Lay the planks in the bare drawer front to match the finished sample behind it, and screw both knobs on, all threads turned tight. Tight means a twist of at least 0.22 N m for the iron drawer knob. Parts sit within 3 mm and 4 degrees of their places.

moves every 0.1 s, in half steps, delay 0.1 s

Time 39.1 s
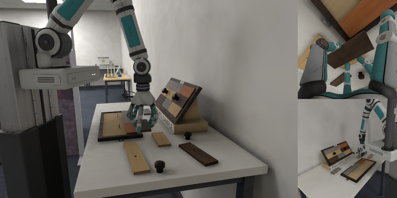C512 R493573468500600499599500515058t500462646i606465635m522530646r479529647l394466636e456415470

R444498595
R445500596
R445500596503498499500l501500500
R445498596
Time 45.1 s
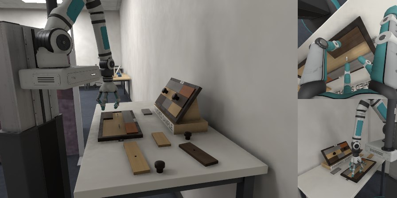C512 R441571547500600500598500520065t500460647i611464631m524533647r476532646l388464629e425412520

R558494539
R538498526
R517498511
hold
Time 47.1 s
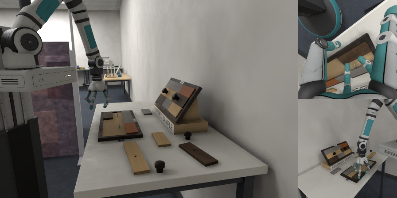C512 R424570543500600500598500520065t500460647i611464631m524533647r476532646l388464629e402414508

hold
R503498499t500499500r499501500
R519500508t500498500m501501500r499502500
R539500517
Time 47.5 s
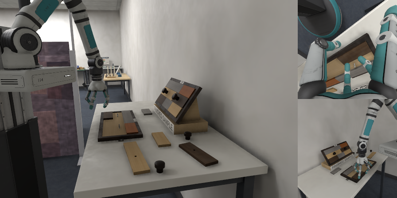C512 R425570543500600500598500520066t500459647i611464631m524533647r476533646l388464629e402414508

R568500529t500496500m503504500r497504500
R586502536t500498500m501501500r499501500
R597502541t500496500m503504500r497504500
R601502544t500499500m501501500r499501500
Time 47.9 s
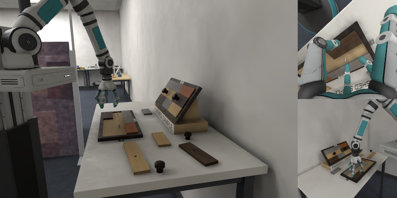C512 R440571550500600500598500520072t500456647i611464631m526536647r474536646l388464629e408418510

R602502545501502498500t500495500m503504500r497504500
R602502545t500498500m501501500r499501500
R602502545t500495500m503504500r497504500
R601502544t500499500m501501500r499501500
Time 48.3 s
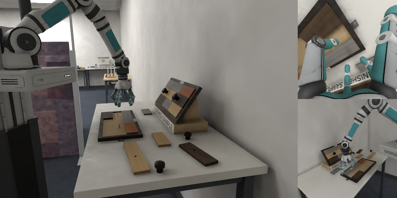C512 R463571560500600500598500520079t500452647i611464631m528538647r472538646l388464629e418428513

R595500542t500496500m503504500r497504500
R588500537t500499500m501501500r499501500
R566500530t500495500m503504500r497504500
R543500519t500493500m504506500r496506500
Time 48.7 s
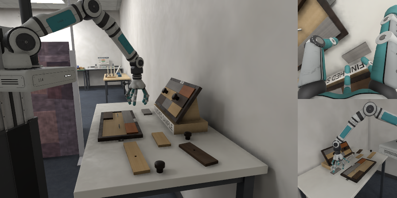C512 R483572569499600500598501520086t500449647i611464631m530541647r470541646l388464629e427440516

R519498508t500490500m506508500r494508500
R504498501t500493500
R498496499500502500500
hold
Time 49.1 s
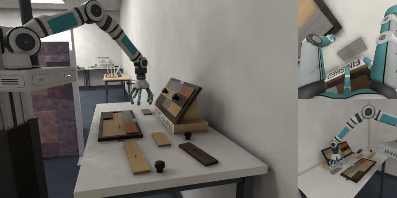C512 R487572571500600500598500519104t500440647i611464631m535548647r465548646l388464629e430444516

hold
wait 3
R496496499
hold
hold
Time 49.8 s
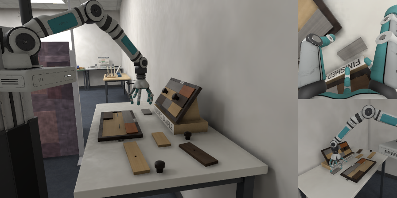C512 R487572571500600500598500519105t500439647i611464631m536549647r464549646l388464629e430444516

hold
R510514499
R523530501
R522532500
R513528502501498498500
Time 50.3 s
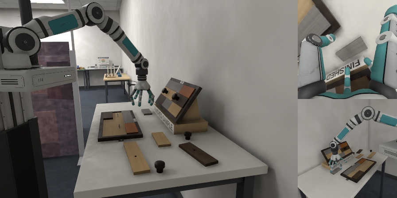C512 R490575572499600500598501519105t500439647i611464631m536549647r464549646l388464629e432448517

R504532501
R499542497
R499540497
R497532498
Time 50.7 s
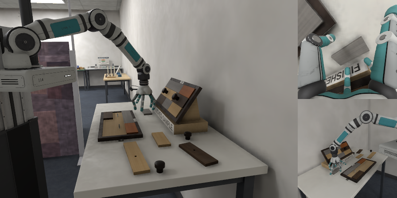C512 R492583572500600500598500520105t500439647i611464631m536549647r464549646l388464629e434455518

R498514499
R498502499
hold
Rt500502500m499499500r502499500l499500500
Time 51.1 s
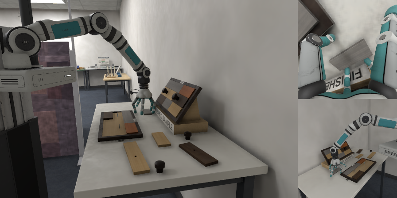C512 R492588572500600500598500520105t500439647i611464631m535549647r464548646l388464629e434458519

Rt500505500m497496500r504496500
Rt500505500
Rt500505500m497496500r503496500
Rt500505500m497496500r503496500
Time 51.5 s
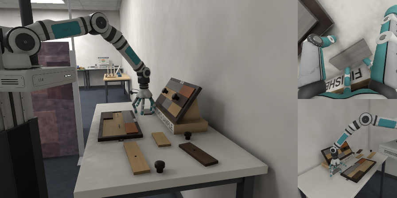C512 R492588572500600500598500520098t500443647i611464631m534546646r467546646l387464629e434458519

Rt500505500m497496500r503496500
Rt500505500m497496500r503496500
Rt500505500m497496500r503496500
Rt500505500m497496500r503496500
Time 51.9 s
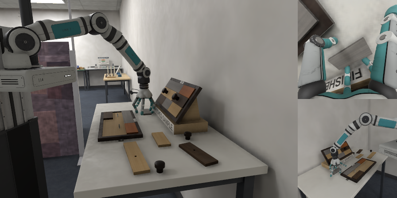C512 R492588572500600500598500520088t500449647i611464631m531543646r469542646l387464629e435458519

Rt500505500m497496500r503496500
Rt500505500m497496500r503496500
Rt500505500m497496500r503496500
Rt500505500m497496500r503496500
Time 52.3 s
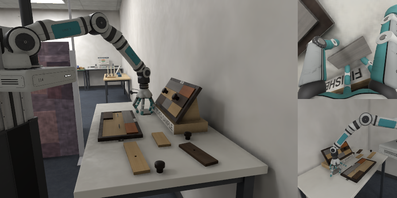C512 R492588572500600500598500520078t500454647i611464631m529539647r472538646l387464629e435458519

Rt500505500m497496500r503496500
Rt500505500m497496500r503496500
Rt500505500m497496500r503496500
Rt500505500m497496500r503496500
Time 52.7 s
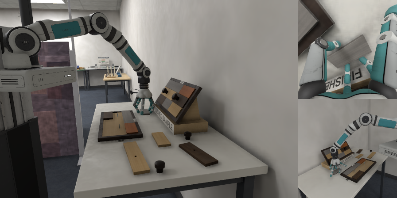C512 R492588572500600500598500520068t500460647i612464630m526535647r475534646l387464629e435458519

Rt500505500m497496500r503496500
Rt500505500m497496500r503496500
Rt500501500m497496500r503496500
Rt500503499i501500499m499499500r501499500
Ri499500500l502500502
Ri499500501l503501502
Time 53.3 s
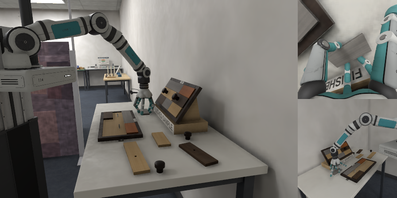C512 R492587572500600500598500520059t500463647i611464631m523531647r478530647l387464629e435458519

Ri499500501l503501503
Rr500499499l502501502
Rm500499499l504501503
Rl502500501
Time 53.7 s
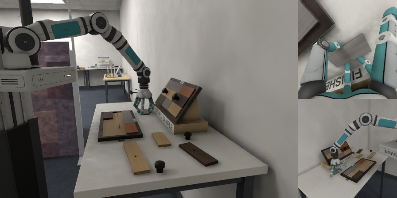C512 R492588572500600500598500520060t500463647i609464633m523532647r478531647l390465632e435458519

R498496499
R498478499i499500500r500498500l501500501
R498456496
R488434485
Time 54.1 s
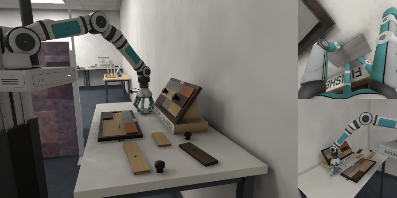C512 R492585572500600500598500520060t500464647i608465633m523532646r478531646l392465634e434457519

R473428468499500502500i498501502
R454448443
R437480422
R428496410499500504500
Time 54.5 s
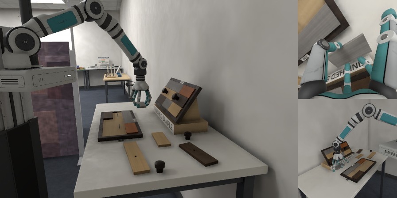C512 R485574563500600500598500520060t500464647i607465635m523532646r478531647l394465635e430442514

R428498410
R428498410498500503500
R428498410498500503500
R428498410498500503500
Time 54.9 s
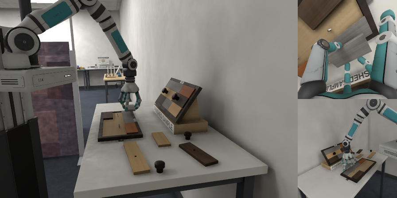C512 R469574544497600500598503520060t500464647i606466635m523532646r478531647l394465635e426429507

R428498410499500504500
R428498410499500504500
R429500412498500503500m501499500l499500499
R433508417498500503500
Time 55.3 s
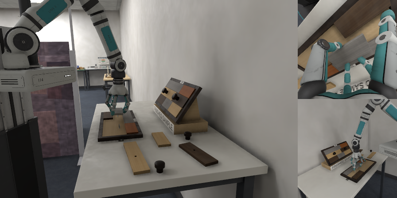C512 R454574525495600500598505520060t500464647i606466635m523532646r478531647l394465635e421420499

R443518428498500503500
R467528456t500503499l501500501
R487532484
R497522498
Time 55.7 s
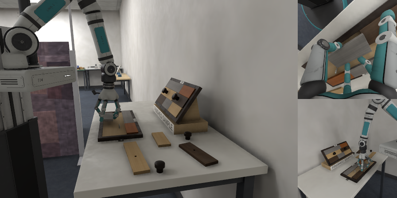C512 R444578513494600499598507520060t500464647i606466635m523532646r478531647l393465635e421418495

Rl499500499
hold
hold
R499500497500496500500l501500500
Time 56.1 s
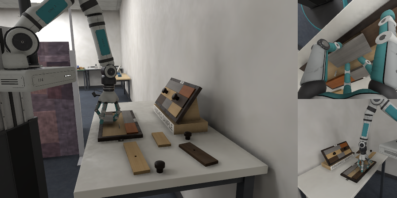C512 R444580513493600498598507520060t500464647i606466635m523532646r478531647l393465635e423420497

R501502496500494500500
R499506494
R498508496
R498508499
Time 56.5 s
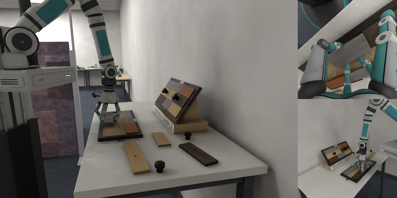C512 R445582512493600498597507522060t500464647i606466635m523532646r478531647l395466635e424421497

R497504501
R497504501
R498506499
R498504499
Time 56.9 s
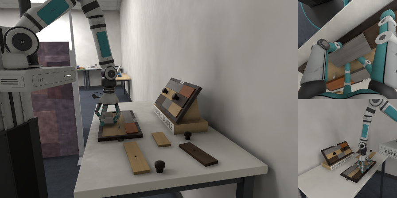C512 R445583512493600498597507522060t500464647i606466635m523532646r478531647l395466635e425422497

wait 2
Rt500501500r500499500
Rt500501500m500499500r500499500
Rt500499500m500501500r500501500
Rm501501500r499501500
